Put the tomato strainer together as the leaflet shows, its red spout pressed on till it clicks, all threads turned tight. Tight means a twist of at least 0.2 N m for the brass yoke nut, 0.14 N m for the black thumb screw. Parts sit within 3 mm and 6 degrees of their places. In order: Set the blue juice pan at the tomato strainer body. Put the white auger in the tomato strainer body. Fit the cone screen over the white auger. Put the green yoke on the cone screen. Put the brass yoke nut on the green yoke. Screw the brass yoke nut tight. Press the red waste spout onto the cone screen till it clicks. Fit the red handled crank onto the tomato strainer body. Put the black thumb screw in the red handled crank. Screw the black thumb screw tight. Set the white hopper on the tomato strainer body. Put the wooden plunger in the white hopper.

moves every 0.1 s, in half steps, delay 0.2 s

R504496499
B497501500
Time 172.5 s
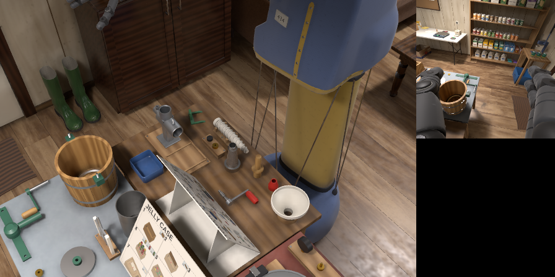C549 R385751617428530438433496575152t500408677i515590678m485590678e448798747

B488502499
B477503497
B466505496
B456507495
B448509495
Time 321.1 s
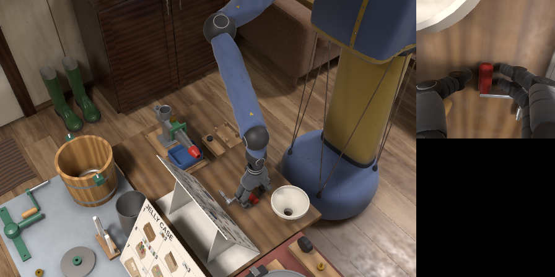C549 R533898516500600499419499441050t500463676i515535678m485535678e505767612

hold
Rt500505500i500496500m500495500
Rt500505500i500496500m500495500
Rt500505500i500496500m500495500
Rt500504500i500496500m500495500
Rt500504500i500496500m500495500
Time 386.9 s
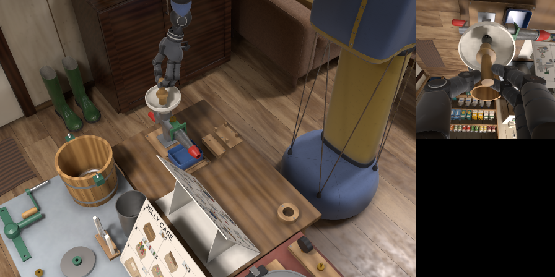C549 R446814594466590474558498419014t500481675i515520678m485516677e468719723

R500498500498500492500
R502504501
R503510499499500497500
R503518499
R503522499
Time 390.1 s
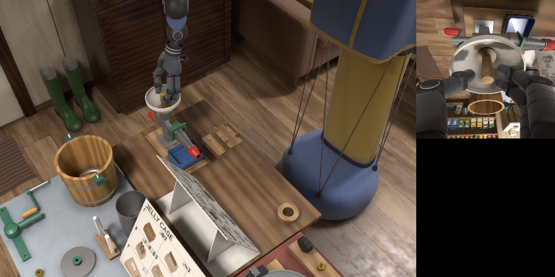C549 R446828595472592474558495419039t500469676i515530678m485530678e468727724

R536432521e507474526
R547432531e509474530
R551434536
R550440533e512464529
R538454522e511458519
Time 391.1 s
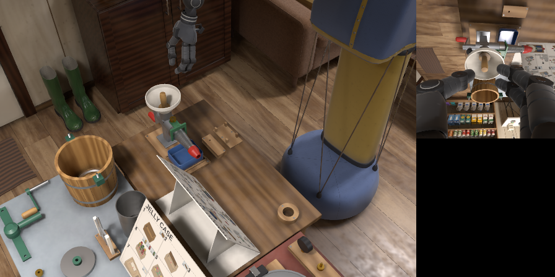C549 R462804606471592474558495419039t500469676i515530678m485530678e472711734

hold
hold
hold
R506496502
hold
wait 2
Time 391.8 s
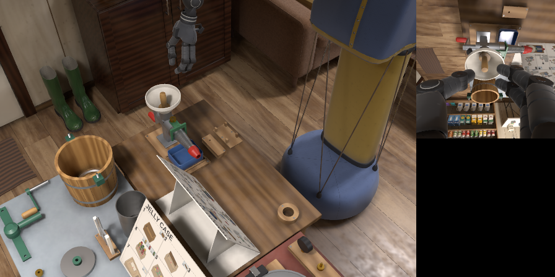C549 R462804606472592474558495419039t500469676i515530678m485530678e472711734

hold
hold
hold
hold
hold
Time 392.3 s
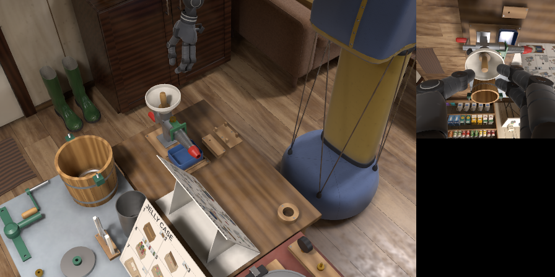C549 R462804606472592474558495419039t500469676i515530678m485530678e472711734

hold
hold
hold
hold
hold
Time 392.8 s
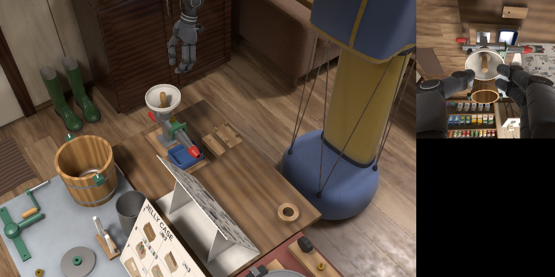C549 R462804606472592474558495419039t500469676i515530678m485530678e472711734

done
